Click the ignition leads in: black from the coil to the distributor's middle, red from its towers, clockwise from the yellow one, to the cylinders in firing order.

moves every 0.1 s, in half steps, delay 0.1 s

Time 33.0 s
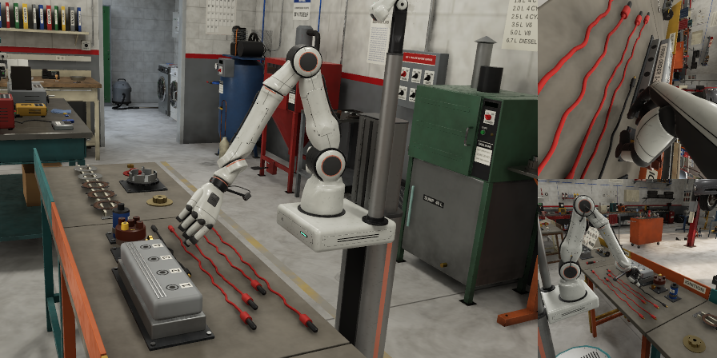C515 R442674681437576516496517402017t524540655i524593657m509562605r486557594l470555584e532528716

R466486555499540514500
R464484554499540514500
R464484554500540513500
R461484554502540514500
R461484554500542516500
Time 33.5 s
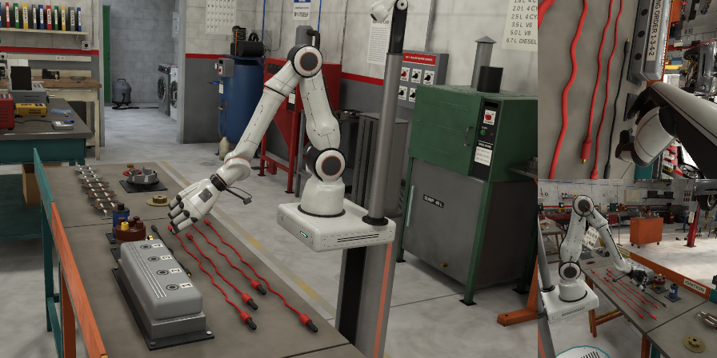C515 R433671698440570539459514410017t524540655i524593657m509562605r486557594l470555584e532528716

R461482556501544517500
R463482558503546516500
R467484560504548515500
R471488561507548515500
R479496559509546514500
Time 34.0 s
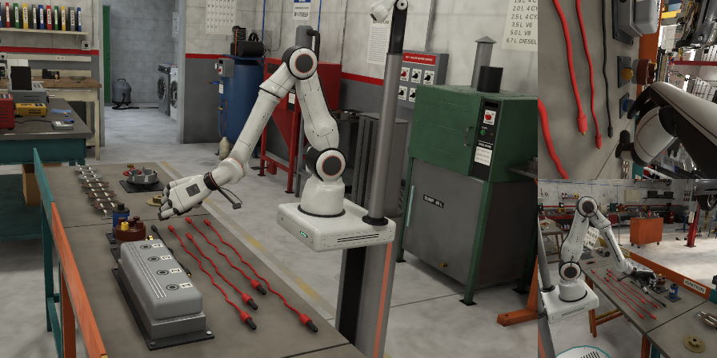C515 R426667717454563563423508436017t524540655i524593657m509562605r486557594l470555584e527530713

R486504551508542512500
R491520539506530508500
R492536525507516505500
R493536514504508505500
R494528505
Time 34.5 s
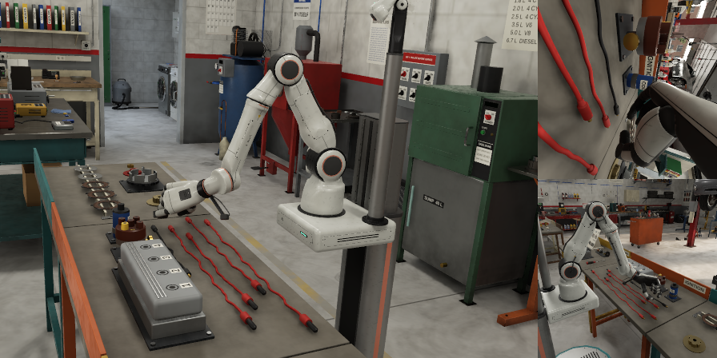C515 R425674728468558575410506457017t524540655i524593657m509562605r486557594l470555584e515536709

R496514501
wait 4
R500498500
hold
R499498498
hold
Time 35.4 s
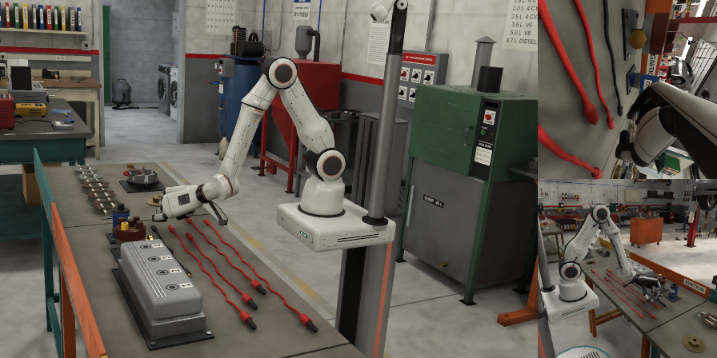C515 R424676728468558575410505457017t524540655i524593657m509562605r486557594l470555584e512538708

hold
hold
R501506504i500499500
R501514507501500502500t500503499i500496499m500500498r500500499l500501499
R501520510t500501499i500498499m499500500r501500500l500500501
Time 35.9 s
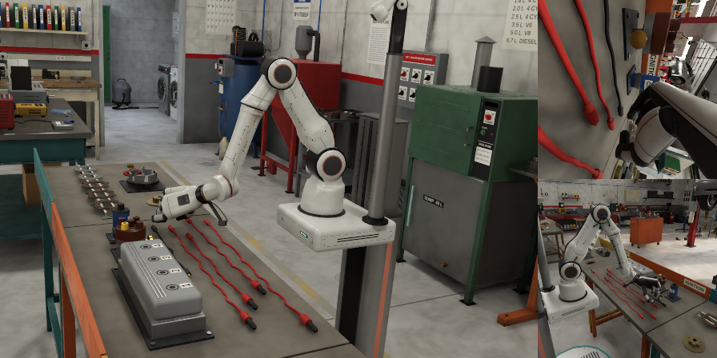C515 R424677728467557575410505457015t524540654i524592657m509562605r486557593l470555584e511539708

R501522510t500504499i500496498m500500499r500500498l500500499
R498526510t500500501i500501500m500500502r500500501l501500501
R498530507
R498530507
R500522506
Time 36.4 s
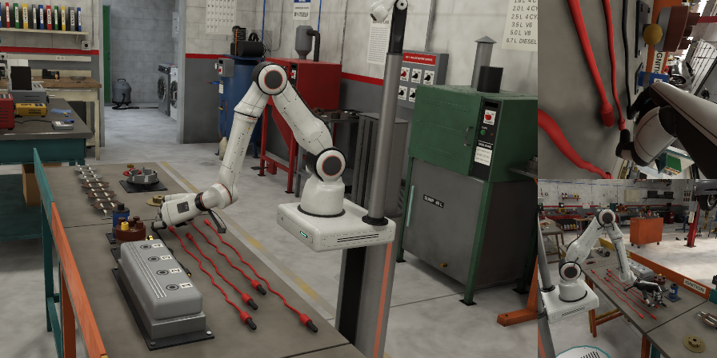C515 R423685730467557576410505457014t524542655i525592656m509561606r486557594l470556585e503544707

R501512504500500500500
hold
Ri500501501
hold
hold
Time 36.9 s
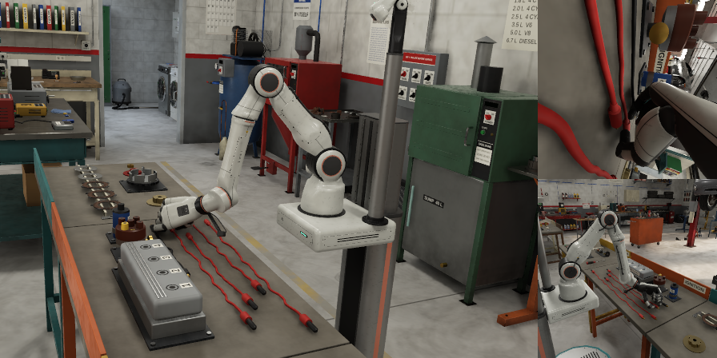C515 R423686730467557575410505457014t524542655i524592656m509561606r486557594l470556585e502545707

Rt500504500i500496501
Rt500505500i500495500
Ri501495500
Rt500503500i501494500
Rt500497500
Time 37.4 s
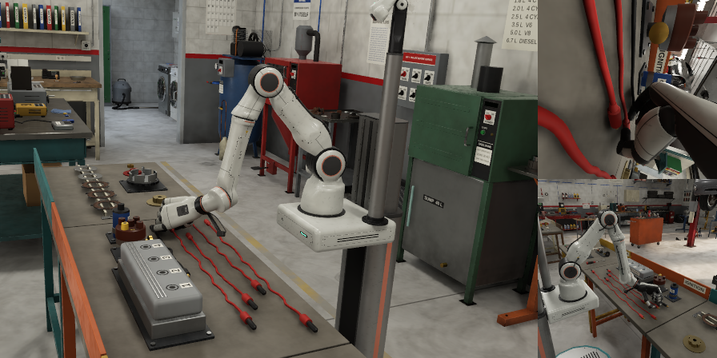C515 R422686730467557575410505457007t524546655i525587657m509561606r486557594l470556585e502545707

Ri500494500
Ri500494500
Ri501494500
Ri501494499
Ri501494499
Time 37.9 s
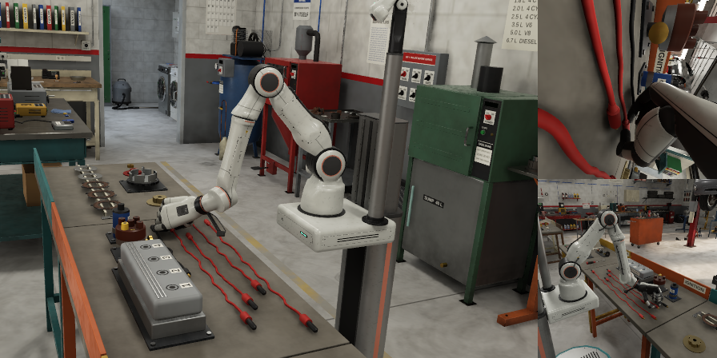C515 R422686730467557575410505457007t524543655i526580658m509561606r486557594l470556585e502545707

Ri501494499
Rt500505499i500498498m500501500
Rt501511497i501493496m500500497r500500497l500500497
Rt502516494i502489493m500499495r500500496l501500496
Rt502516494i503486492m500500495r500500496
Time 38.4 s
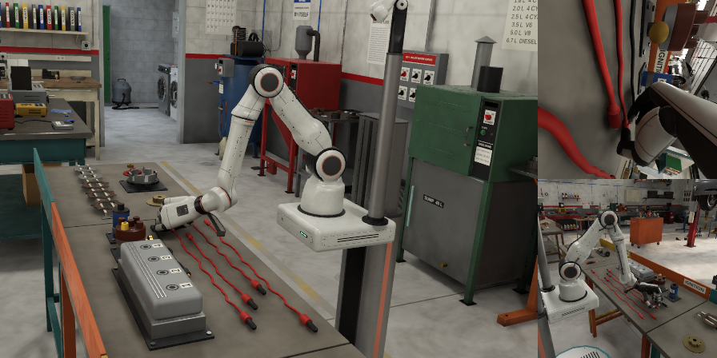C515 R422686730467557575410505457002t524546654i526578657m509561603r486557591l470556582e502545707

Ri503485492m500500495r500500496l501501496
Rm500500495r500500496
Rm500500496r500501496l501501497
Rt503515493m500500496r500501496l500501497
R504492499m500500496r500501496l500501497
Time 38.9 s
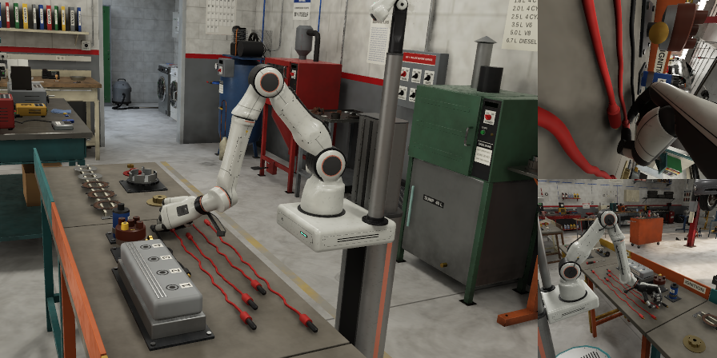C515 R422686730467557575410505457002t524546655i526578657m509562596r486558585l470557577e502545707

R506470498m500500496r499501496l500501497
R499446490493498501500t502512495i503488493m500501496r499501496l500501497
R489434478477492504500t502511496i502489494m500501497l500501497
R483434470463488505500m500502498r500502498l500501498
R486446468456486503500t502512495i502487493m500502498
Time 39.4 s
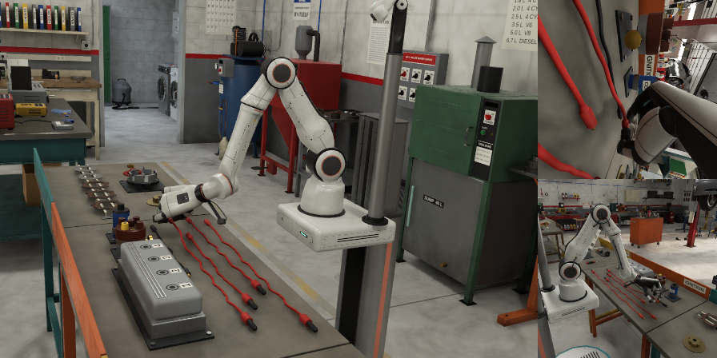C515 R420674725462567564412496452003t524546655i526578657m509563590r486559580l469559573e515535713

R487456466456486501500t502514494i503486492r500502499
R490466464459488498500t503515493i503485491
R489468462461488497500
R487470463461490497500
R482470460461490494500
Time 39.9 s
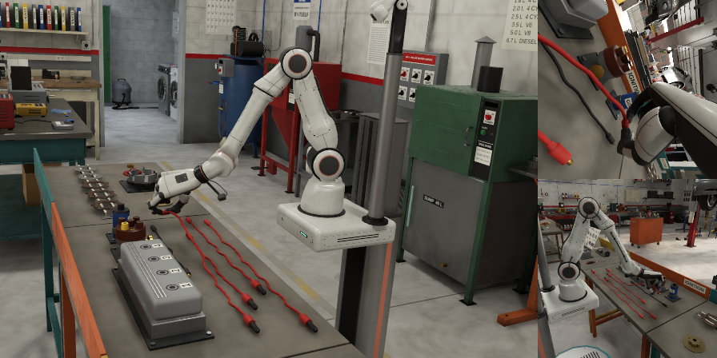C515 R416665713458585531418478447003t524547655i528578657m509564588r486560579l469559572e526529720

R481470456462490493500
R477468454464492491500
R474468451464492488500
R474468451466492487500
R474466454468492487500
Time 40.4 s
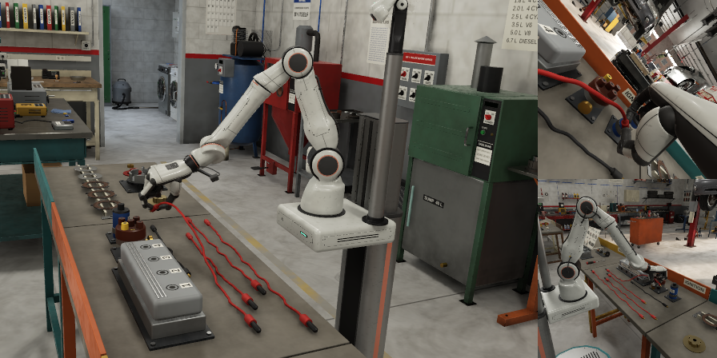C515 R410658698465594499419470449003t524547655i528578657m509564588r486560579l469559572e526530722

R476466453470492486500
R477464451470492483500
R478462453472490479500
R478462453473490478500
R478466453474492475500
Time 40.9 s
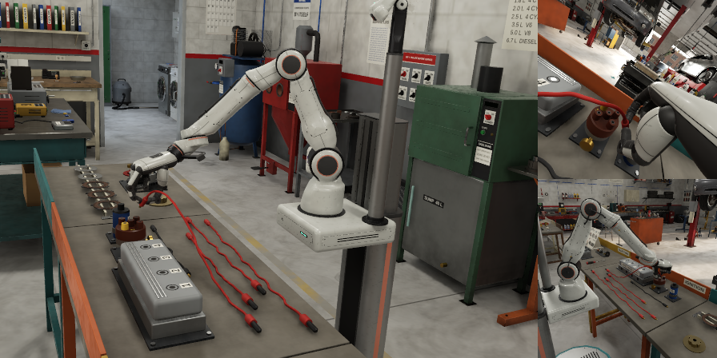C515 R405648683483595473418471450003t524547655i528578657m509564588r486560579l469559572e520532722

R476466450474492472500t503513494i501486492r499501499
R473468447474490467500t503515494i501485491
R471470441475490461500
R469482442476492460500
R473498447479492460500
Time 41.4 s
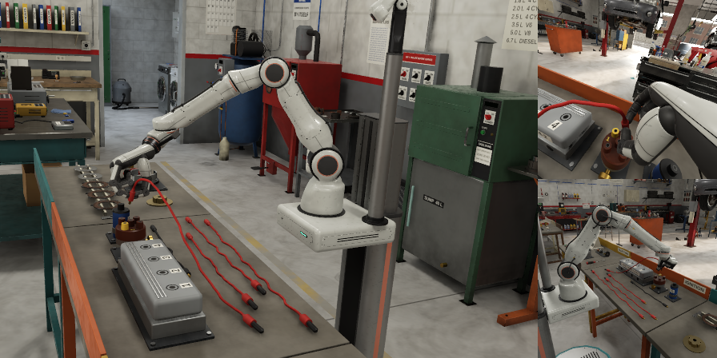C515 R399641667517587453415489448003t524547655i527578657m509564588r485561579l469559572e505542721

R481518459484494466500
R492538475490498479500
R498544488495500491500
R502538496
R502524499
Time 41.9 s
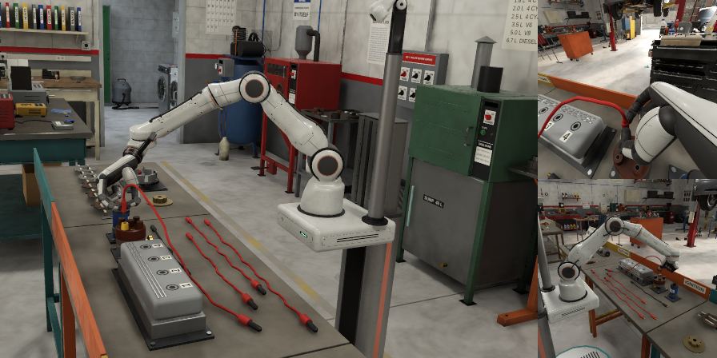C515 R397649661535579449416501445003t524547655i527578657m509564588r485561579l469559572e492553719

hold
Rt503512495i501488493
Rt503507497i501493496
hold
hold
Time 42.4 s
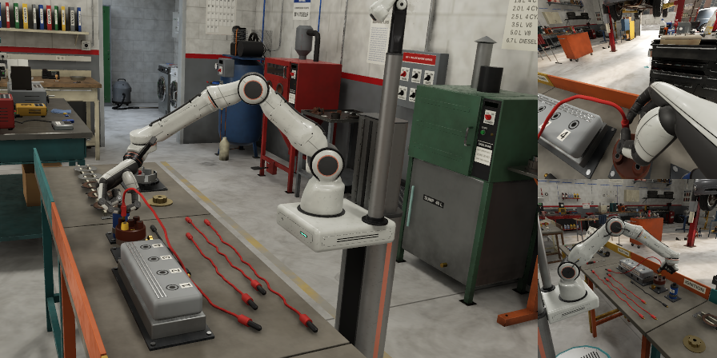C515 R397651661534579448416500446004t525546655i526578657m509564588r485561579l469559572e492553719

hold
R504498502
hold
R503498500
hold
hold
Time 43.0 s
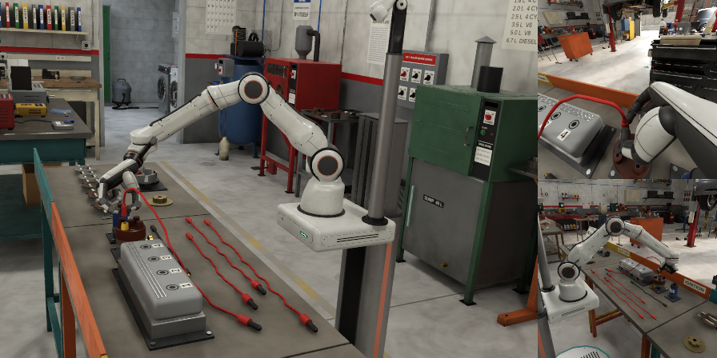C515 R398651661534579448416500446004t525546655i527578657m509564588r485561579l469559572e492553719

R504502502
R505504503
R505508503
R503510503
R501512502
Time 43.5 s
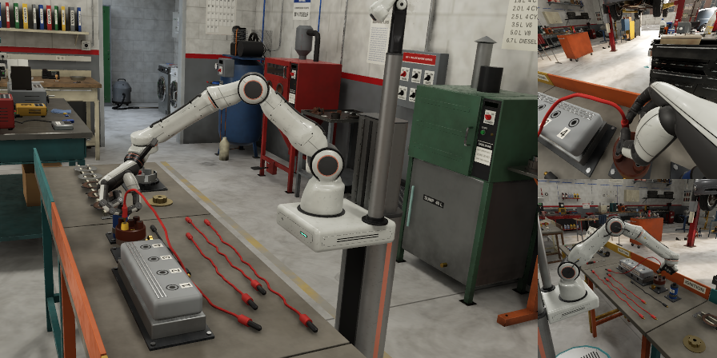C515 R398653661534579448416500445004t525546655i527578657m509564588r485561579l469559572e492553720

R502510499
R503514500
R503516500
Rt500508497i501492496
Rt500510496i501491495
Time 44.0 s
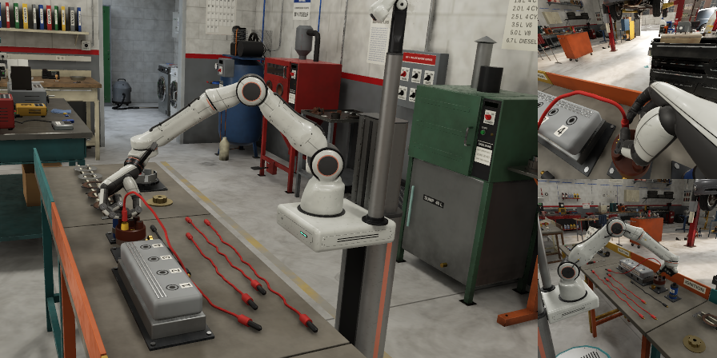C515 R398656661534579448416500446004t526546655i527578657m509564588r485561579l469559572e491555720

Rt500511496i501490495
Rt500513495i502488494
R504504502t501517493i503484491m500500501r500500501
R504510502t502526488i505477485m500499502l501500501
R503514500t503529485i505474482m500499501
R502518499t503530485i502473481
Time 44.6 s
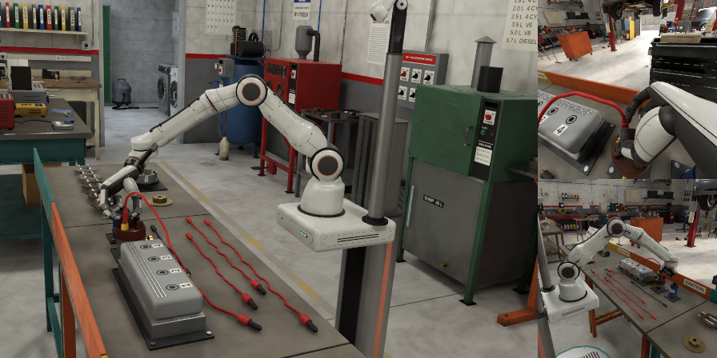C515 R398656661534579448416500446003t526546654i529577657m509564590r486561580l469559573e490555720

R503522500r500500499
R504526502i506473482m500501499l500500499
R504524502t502531484
R504528502
R504530502
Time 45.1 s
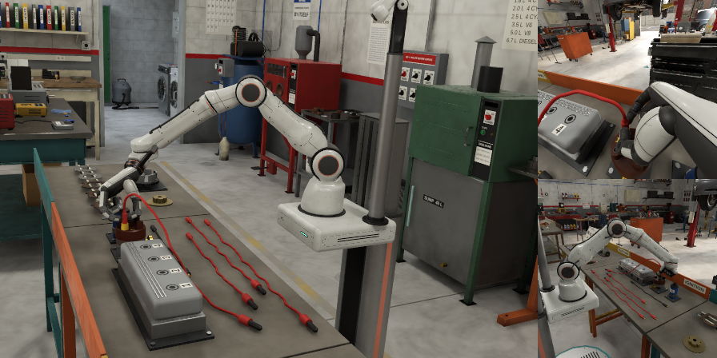C515 R398658661533579448416499446004t526546655i526577656m509564589r486561579l468559572e490556720

hold
hold
R500502500
R503502500
R503498500498500501500
R503492500
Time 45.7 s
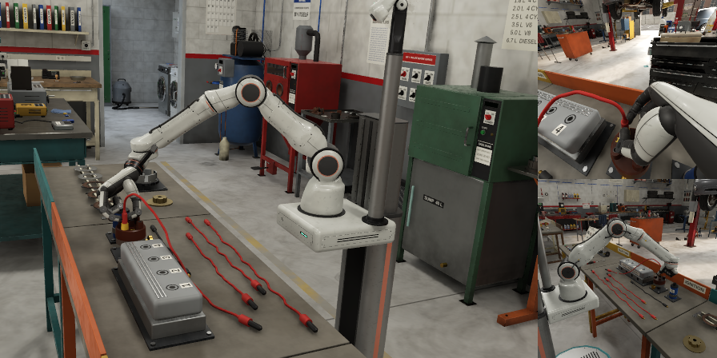C515 R398657661533579448416500446003t526546655i526577657m509564589r486561579l468559572e490555720

hold
hold
Rt502523488i505478485
R501496502500500500500t501508497i502492496
Rt500499500i500501500
R501494502t500498500
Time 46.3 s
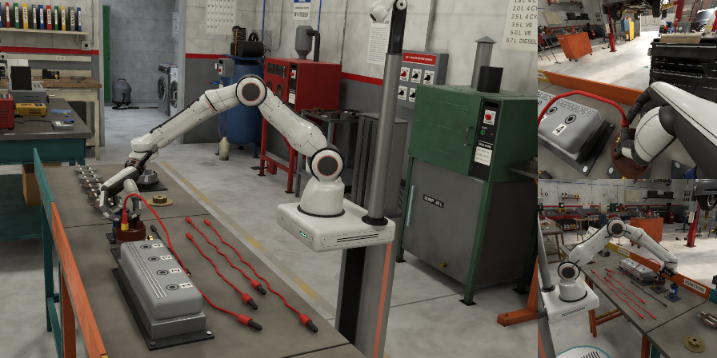C515 R398657661533579448416499446003t525546656i526577658m509564589r486561579l468559572e491555720

R500476506t500498500i499502500
R498450510t501498499i500502499
R498420510500500503500t500495499i499507499m500499503r500499502l500499502
R505402503500498503500t499491500i498513499m500499508r500496505
R518390490500496506500t499494499i499512499m500499508r500498508l501497507
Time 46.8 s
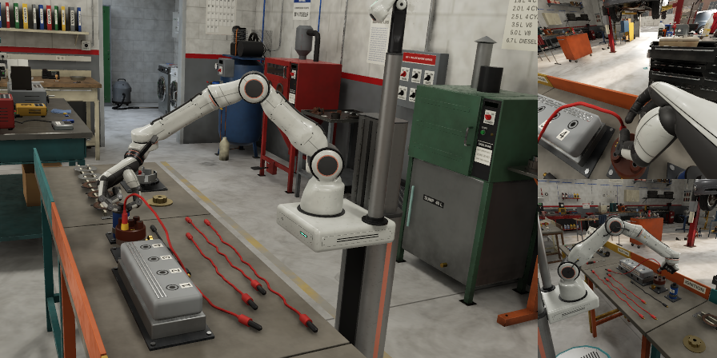C515 R397644663532579448416498446011t525541655i525584657m509564591r486560581l468559573e496549720

R532386473499496508500t499499500m499500509r500499506l501499504
R549396453498494510500t500503500i500502500m499499508r500500504l502498507
R560414438499492508500m500499507r500500503l501499506
R572442424500490506500t500502500m500499504r500500503
R578470413498490504500r500500503
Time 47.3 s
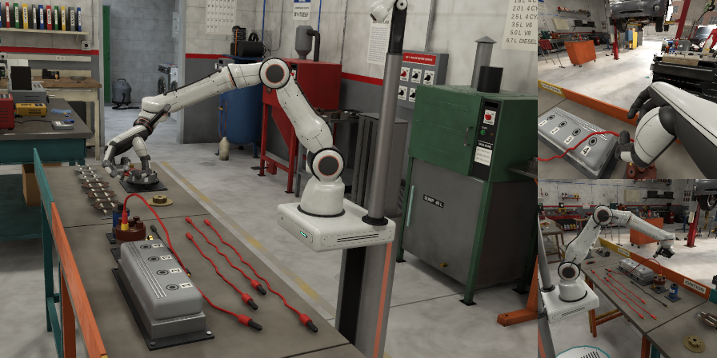C515 R409618651528581449419491442017t525539655i524593657m509562604r486558589l470556582e514536717

R580496409498490501500m500500501r500500503l501500502
R583512409500490500500r500500503
R583524412499490498500
R584530413499490498500
R586538419499490498500
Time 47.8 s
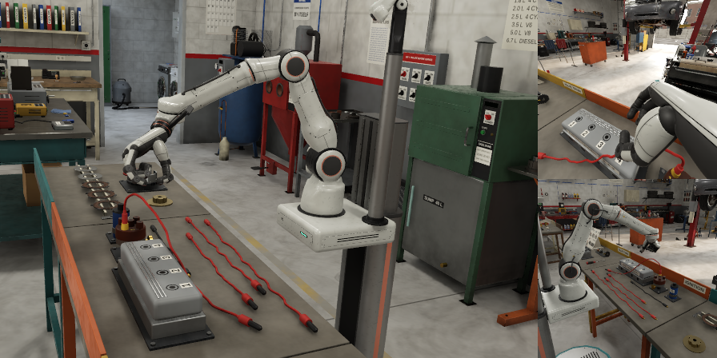C515 R431620627532581451425490435016t525540655i524593657m509562605r486558593l470556585e524531711

R586542425499492498500
R585546428499494498500
R588548428497496497500
R589552432497496497500
R589556435499496496500
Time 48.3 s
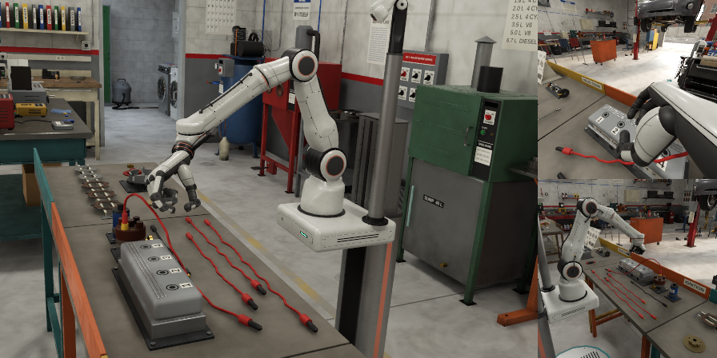C515 R455632606536581453429492430016t525540655i524593657m509562605r486558594l470556585e529530705

R586560438499496496500
R585564436500498494500
R582566439500498494500
R582568439502496496500
R579572441502496496500
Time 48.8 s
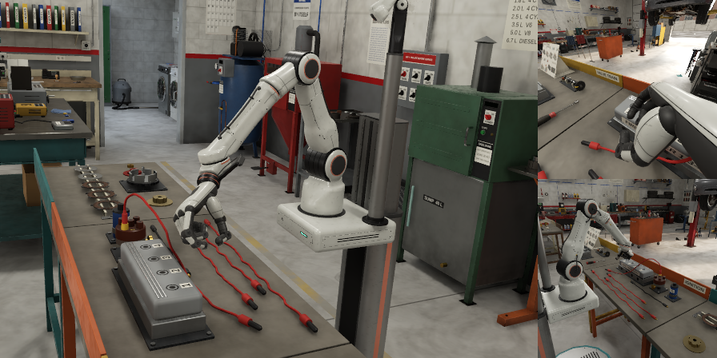C515 R479649589542580456431496427016t525540655i524593657m509562605r486558594l470556585e528534694

R573572446502498496500
R565568456502498496500
R554566465502498496500
R534560479502500499500
R521556488
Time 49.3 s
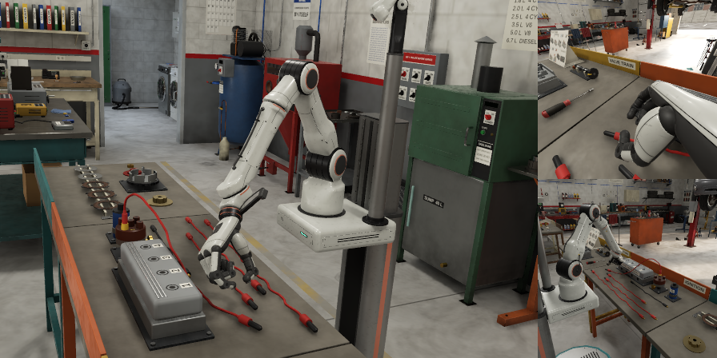C515 R497669576546579460434500425016t525540655i524593657m509562605r486558594l470556585e526541680

R509542495
R503528497
R500512500
hold
R500498503
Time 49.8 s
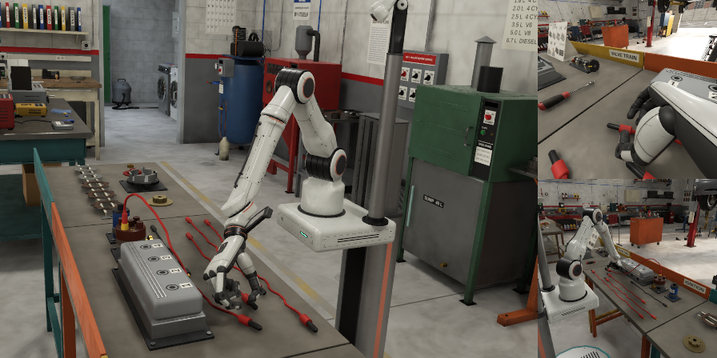C515 R499678574545579460433500426016t525540655i524593657m509562605r486558594l470556585e524545676

hold
hold
hold
R501498504
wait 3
R500504497t499496500i499503500
R498512491
R498518486501500502500
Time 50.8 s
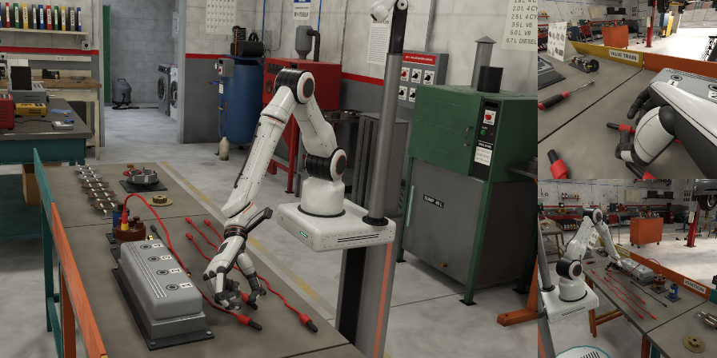C515 R499679574545579460433500426019t524538655i524595657m509562605r486558594l470556585e523546675

R500520487
R502526490
R505530496
R504526499
R503520500
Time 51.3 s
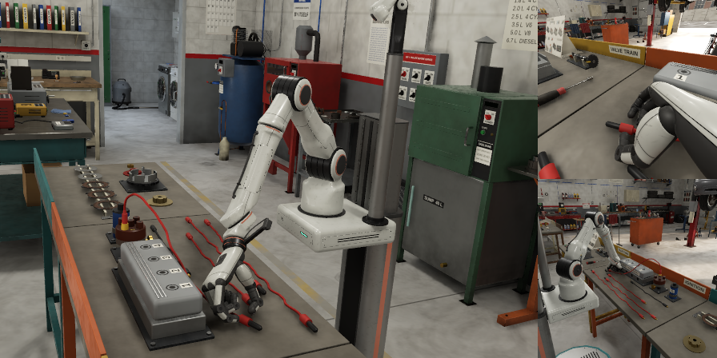C515 R499686571545580460433500425022t524536655i524596657m509562605r486558594l470556585e521551670

R501510502
hold
hold
Rr500499501
Rt501508500i501495500
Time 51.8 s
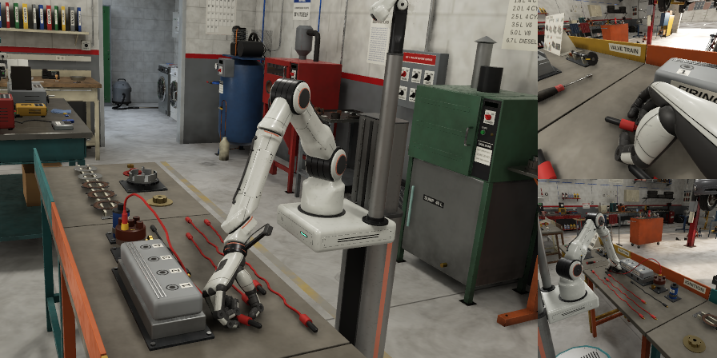C515 R499688571544580460433500426022t524536655i524596657m509562605r486557593l470556585e521552669

Ri501494500
Rt501505500
Rt500501500i501494500
Ri501494500
Rt499501500i500494500
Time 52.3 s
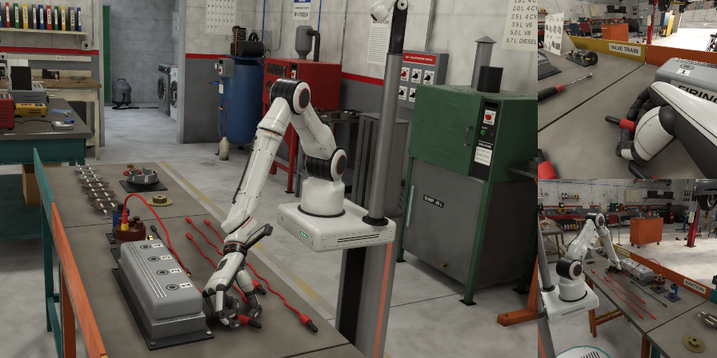C515 R499688571544580460433500426011t525543655i525589657m509562605r486557594l470556585e521552669

Rt500503500i500494500
Rt500504500i500494500
Rt500501499i500498499r500501500
Rt501507497i502492496m500500498r500501497l500500497
Rt502513494i503487493m500499495r500500496l500500496
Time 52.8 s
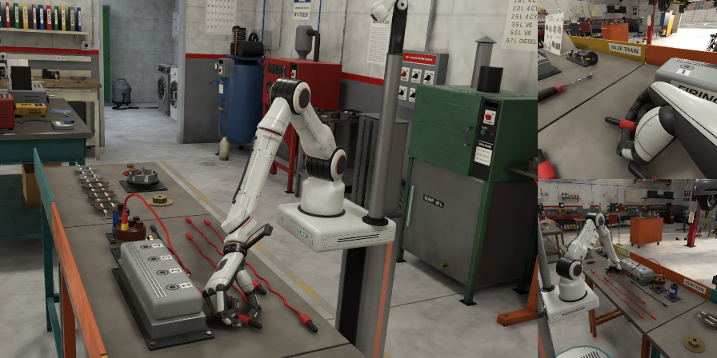C515 R499688571544580460433500426007t524544655i525584658m509562605r486557594l470556585e521552669

Rt502516493i503484491r500500496l501500496
Ri502485492m500500495r500500496l501501496
Rm500500495r500500496l501501496
Rr500500496
Rt501512496i502488494m500500496r500501496l500501497
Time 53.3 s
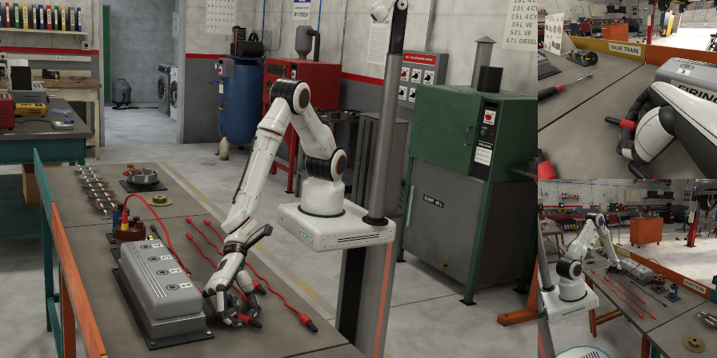C515 R499688571544580460433500426005t525546654i526582656m509561597r486557587l470557578e521552669

Rt501511496i502489495m500500496r500501496l500501497
R500490503m500500496r499501496l500501497
R498468504t501510496i502490495m500501496r499501496l500501497
R493446504500502506500t501507498i502493497
R483430501499504517500t501509497i502491496m500502498r500502498l500501498
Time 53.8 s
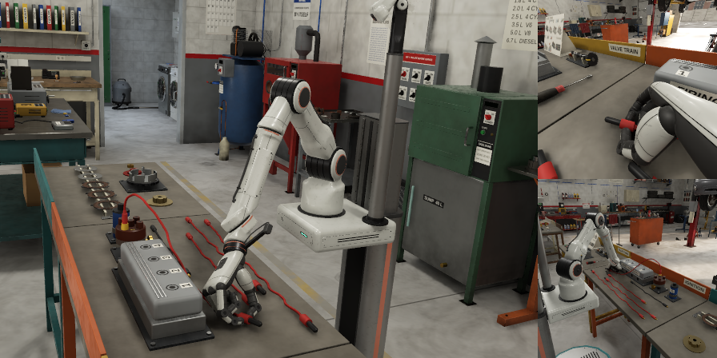C515 R498684571544580460433500426005t524546654i526582657m509562591r486558581l470558574e523548672

R477430501499506527500t501510496i502490495m500502498l500501499
R474438504502508533500t501512495i501488493r500502499
R477454507503508534500t502514494i502486492r499502499
R478464508506508532500t502515494i503485492
R481470508509508532500
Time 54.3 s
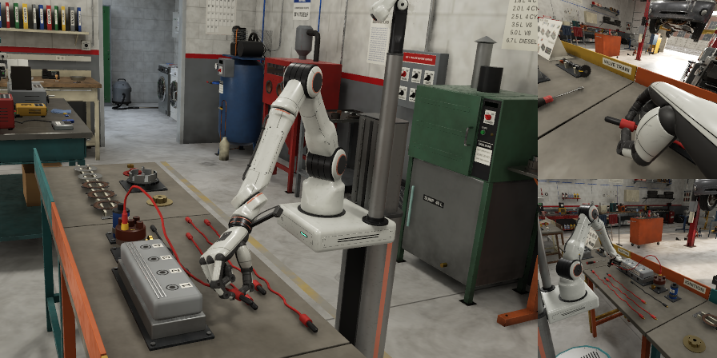C515 R490669571519589458430482431006t524546654i526582657m509564589r486561579l469560572e532539680

R482470507510508531500
R481470506510508528500t502515494
R477470501510506528500
R476470497512506527500
R475468495515508527500
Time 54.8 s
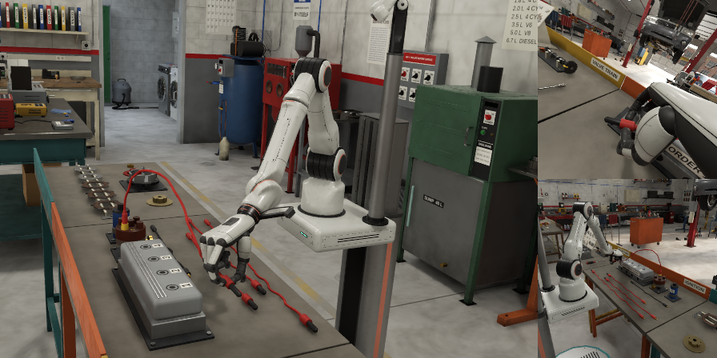C515 R483662572491594466432469433006t524546654i526582657m509564589r485561579l469560572e538536682

R472468495515508527500
R469466495516508525500
R468466493519510526500
R468462493523510525500
R468462493525510523500
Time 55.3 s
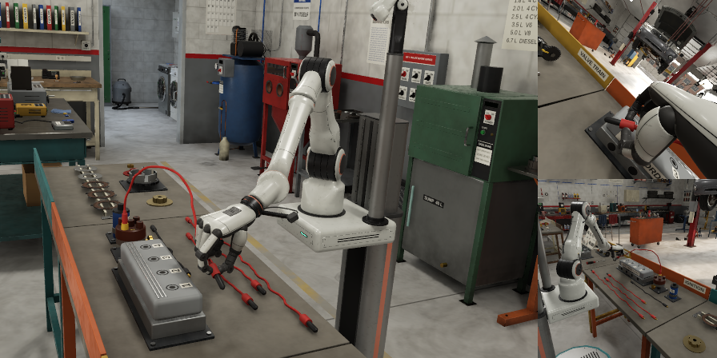C515 R473653571467593482435464433006t524546654i526582657m509564589r485561579l469560572e541536680

R465460493529512522500
R465458490535514523500
R463454487541516523500
R459458482547516521500
R453460479551516520500
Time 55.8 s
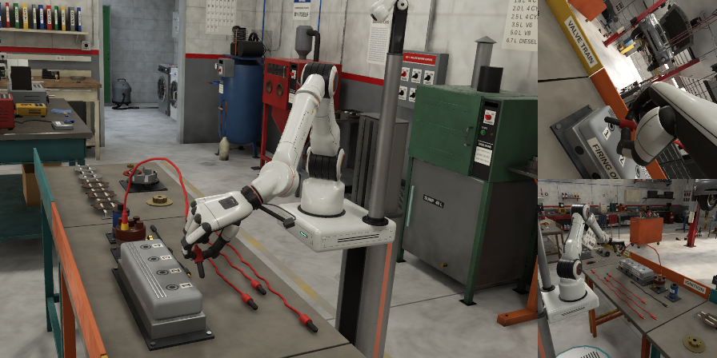C515 R462642570449584517433473431006t524546654i526582657m509564589r485561579l469560572e541543669

R456470479550516516500
R460478484547516512500
R464494491543514511500
R469510497539512509500
R480528501529508507500
